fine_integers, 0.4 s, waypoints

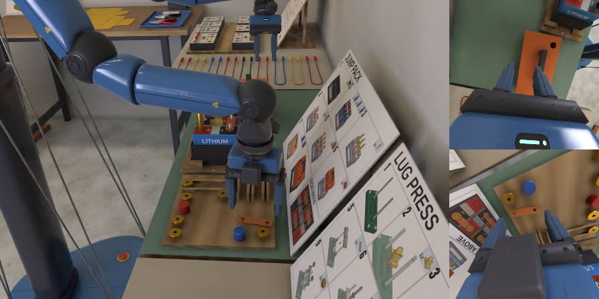R 560 -371 53, 0 0 -100, -96 28 0, 83. L 636 218 160, -2 -41 -91, -100 4 0, 40. Base. Camera 513 -1028 570, -1 86 -51, 100 -1 -4
55999,-37113,5336,18842,-25129,-56,8285,63582,21799,16041,19497,-20224,4131,4049,0,0,0

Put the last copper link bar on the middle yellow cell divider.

55931,-37234,2019,18764,-25258,47,8285,63583,21801,16044,19497,-20224,4132,4049,2,-13,0
